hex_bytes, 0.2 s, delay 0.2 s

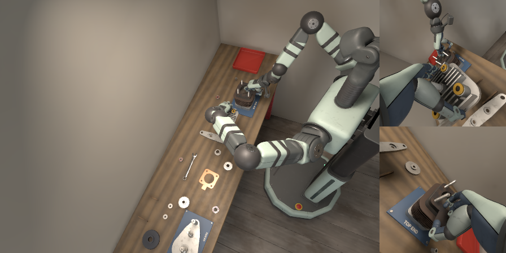R 134 1252 815, 2 100 -1, -90 2 44, 21, tips 14 16 91, 14 62 92, 5 37 55, -9 35 49. L -22 1142 622, 0 100 0, -43 0 -90, 81, tips 14 12 102, 17 -97 98, 3 -97 100, -11 -98 98. Base. Camera 1393, -16 88 45, 98 18 0

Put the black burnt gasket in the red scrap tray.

80380676C800800800ED68008008008008008008008008008008008008008008008008008000007EC80180080080080080080080080F8037FF800800800
